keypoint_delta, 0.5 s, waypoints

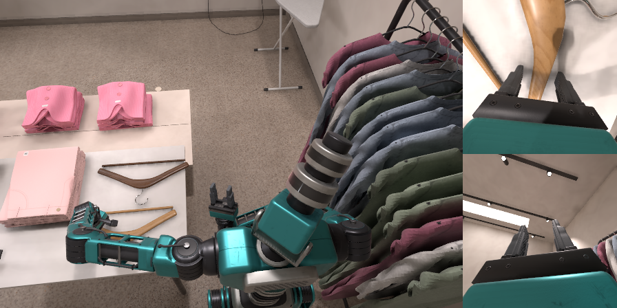R -17 910 488, -10 -93 36, 93 -21 -29, 50. L -517 1241 455, 0 100 0, -34 0 -94, 65. Camera 1253, 2 82 57, 100 -2 0

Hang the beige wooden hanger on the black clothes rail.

R500500500 L499499500522499557480499443
